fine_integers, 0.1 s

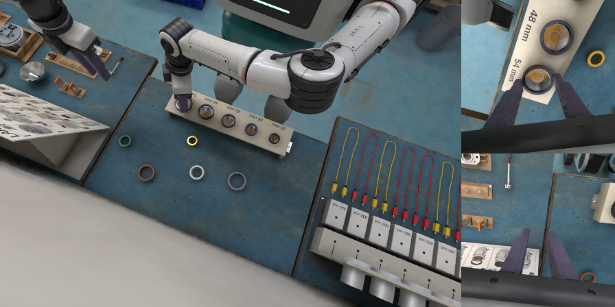R 380 -386 162, 0 0 -100, 0 100 0, 32. L 316 -172 65, 7 -10 -99, 84 54 0, 56. Base. Camera 600 97 720, -27 -8 -96, -41 91 4
38046,-38612,16190,-41,-31415,17,3172,31613,-17242,6541,14598,26566,-825,5649,0,0,0

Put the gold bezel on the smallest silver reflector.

38041,-38610,16196,-44,-31422,17,3172,32199,-16761,8305,13850,27046,-795,5649,-3,1,0
